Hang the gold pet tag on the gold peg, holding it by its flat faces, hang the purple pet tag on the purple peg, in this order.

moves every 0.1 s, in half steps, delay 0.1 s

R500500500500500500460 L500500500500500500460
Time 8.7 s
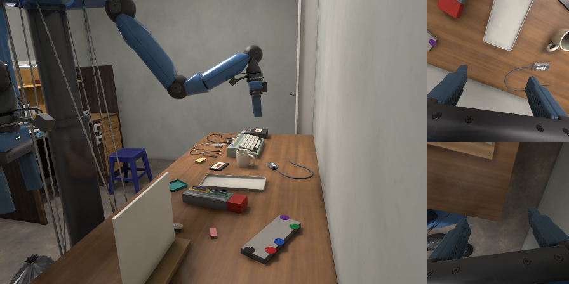C515 R402560373507600498512497401094e355526437 L538555535506600493508506599094e460524544

R500500500499498498460 L495500489500498500460
R500500500500494496460 L489502472502492499460
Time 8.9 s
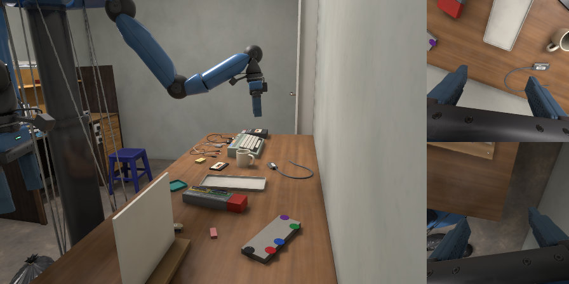C515 R402560373507600498512497401094e355526437 L538556535506600493508506600094e460524544

R500500500499488492460 L479504450504486498500
R502500499497484488460 L473502431503482497460
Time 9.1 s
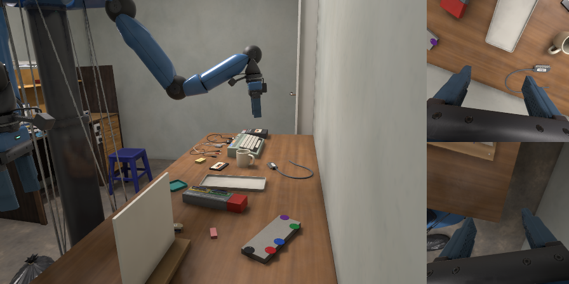C515 R403560373509600498515497401067e355526438 L536556531506600495504505600076e459525542

R504498498498482486460 L464502417503478497460
R504498498497478484460 L459500409502476495460
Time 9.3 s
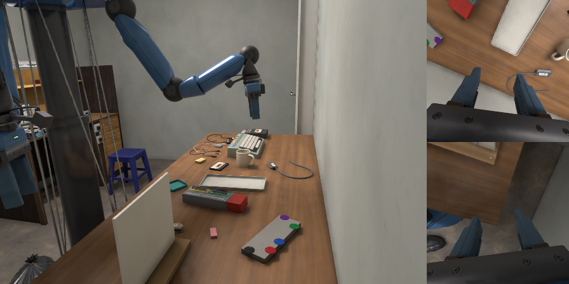C515 R403560373514599497522494403054e354527438 L533556523508600496496504600054e456526539

R502498499494476483460 L456498408502476495460
R503496501494478481460 L456498408500476496473
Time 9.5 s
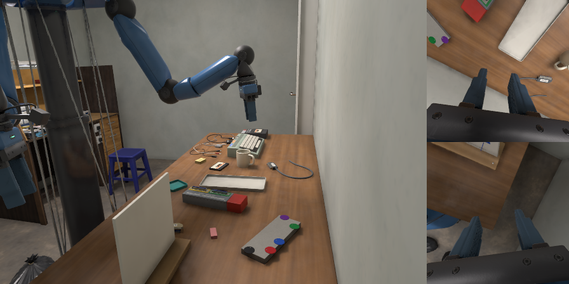C515 R403560373520598498530491405054e352528439 L528556512511599498487503599028e452528535

R503494501494478483500 L454494409498476495500
R503494501493476484465 L452492410495476494500
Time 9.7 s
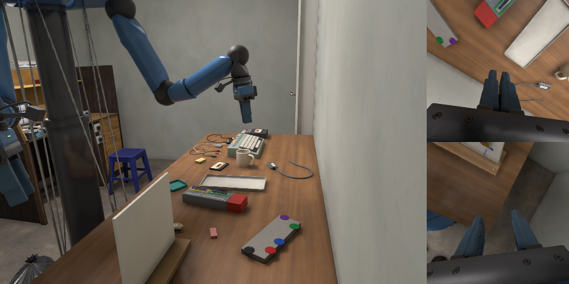C515 R404560373528596497537487408037e350529440 L523556502513599500478503597007e449529532

R504494500493476484500 L452492410496478495500
R503494501493478484500 L452490410494478496500
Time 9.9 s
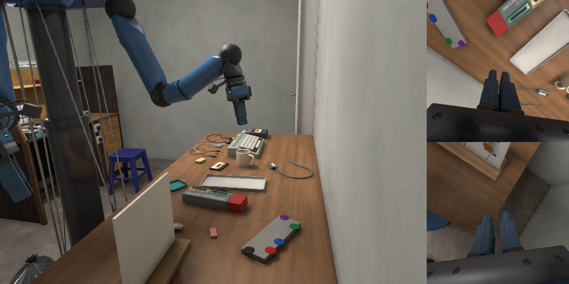C515 R404559373534594497545481412014e348530441 L518555492515599499469506595007e446529528

R503494501491478484500 L450488411494478496500
R503494501491476484500 L447488412492480497500
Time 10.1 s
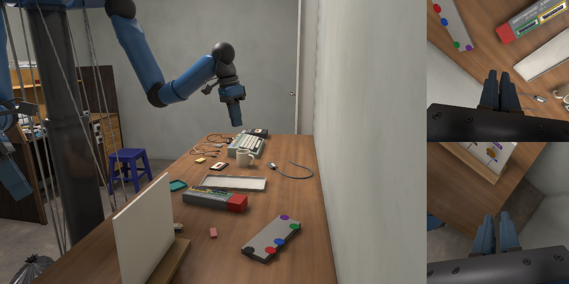C515 R404559373540592498551476417009e347530442 L513554482517599499461508592007e444529525

R501494502491476484500 L445486413491480495500
R501494502491476484500 L443484414489480496500
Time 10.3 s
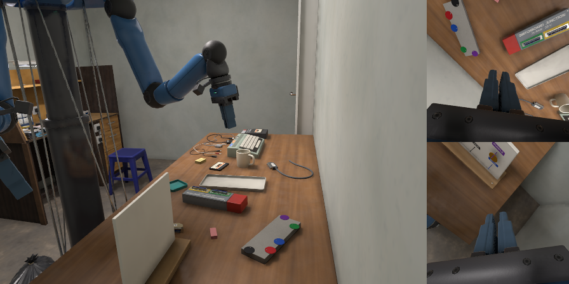C515 R405558373545589498556470423009e345531442 L507553472519598497454511588007e442529521

R501496502491476484500 L439484415490480498500
R503496503489478485500 L438484418491480500500
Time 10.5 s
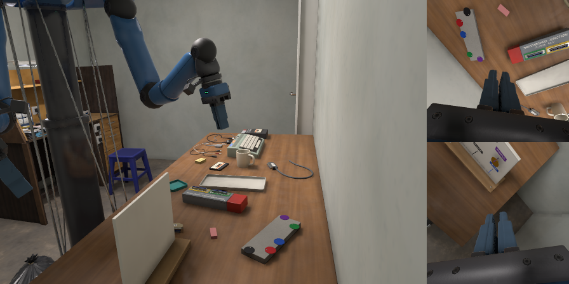C515 R405557373550586499561464430009e344531443 L500551462521598495448515584007e439529518

R503496503489478485500 L437484419489480501500
R502496504489476485500 L436484422487480501500
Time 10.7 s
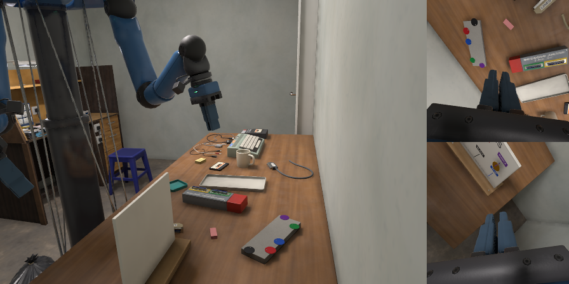C515 R405557374555583500565457437009e343532444 L493549453521598494441518579007e437528514

R502496504489476485500 L432482423487480501500
R504496505489476485500 L430482424489482501500
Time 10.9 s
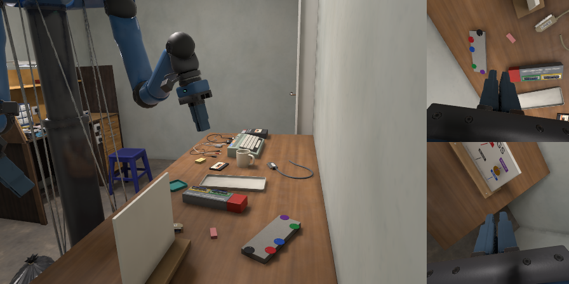C515 R405557374560580502568451445009e342532444 L486547444522597491435521573007e435527510

R504496505490476487500 L428482425490482502500
R505494506489478485500 L427480426488480503500
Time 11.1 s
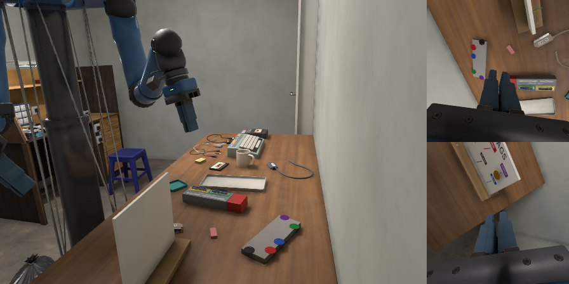C515 R406556375564577505570445454009e341532444 L478545436522597489430524568007e433526506

R508492507489478485500 L426480428487480506500
R509492509487478486500 L426480430487480506500
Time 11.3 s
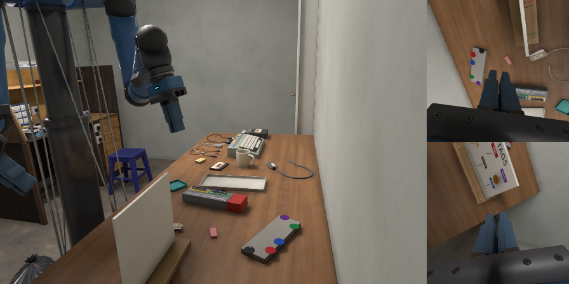C515 R407556375568573507570439462009e341532444 L470543428522597486425526561007e430524502

R509490511486478484500 L426478430489480505500
R513488514486478484500 L425476431490480507500
